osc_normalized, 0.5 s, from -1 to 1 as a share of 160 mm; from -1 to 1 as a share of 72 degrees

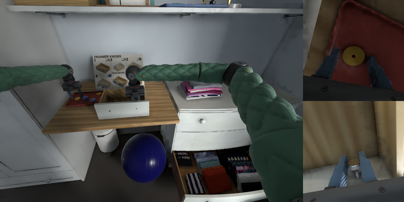R 778 -95 68, 0 0 -100, -14 -99 0, 22. L 1044 327 23, 0 0 -100, 5 -100 0, 54. Base. Camera 152 -23 534, 78 -22 -58, -27 -96 0

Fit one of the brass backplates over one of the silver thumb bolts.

[-0.011, 0.004, 0.000, 0.000, 0.000, 0.000, 0.99, 0.001, 0.001, -0.025, 0.000, 0.000, 0.000, 0.41, 0.000, 0.000, 0.000]
